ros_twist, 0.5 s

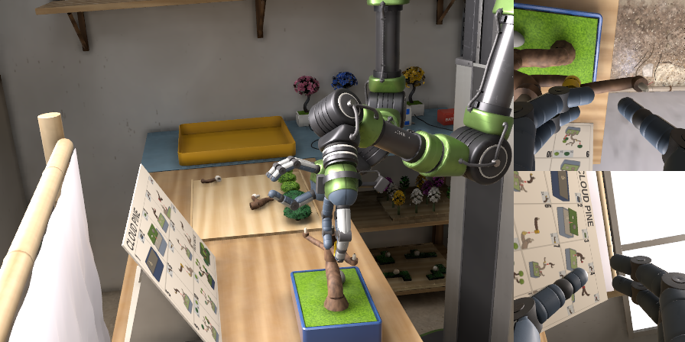R 534 12 250, 99 -11 9, -9 -5 99, 22, tips 0 -20 145, 12 19 147, -12 19 147. L 542 265 218, 9 3 -100, 36 93 6, 29, tips 0 27 145, 12 -13 139, -12 -26 146. Base. Camera 1070 1118 734, -38 -86 -34, -90 43 -6

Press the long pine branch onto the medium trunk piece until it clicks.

right_twist: {linear: {x: 0.002, y: 0.002, z: -0.001}, angular: {x: 0.00, y: 0.00, z: 0.00}}
right_gripper: {position: 0.022}
right_thumb: {thumb_x: 0.000, thumb_y: 0.000, thumb_z: 0.000}
right_index: {index_x: 0.000, index_y: 0.000, index_z: 0.000}
right_middle: {middle_x: 0.000, middle_y: 0.000, middle_z: 0.000}
left_twist: {linear: {x: 0.008, y: 0.000, z: 0.071}, angular: {x: 0.00, y: 0.00, z: 0.00}}
left_gripper: {position: 0.044}
left_thumb: {thumb_x: 0.000, thumb_y: 0.000, thumb_z: 0.000}
left_index: {index_x: 0.000, index_y: -0.025, index_z: 0.005}
left_middle: {middle_x: 0.000, middle_y: 0.000, middle_z: 0.000}
cmd_vel: {linear: {x: 0.000, y: 0.000}, angular: {z: 0.000}}
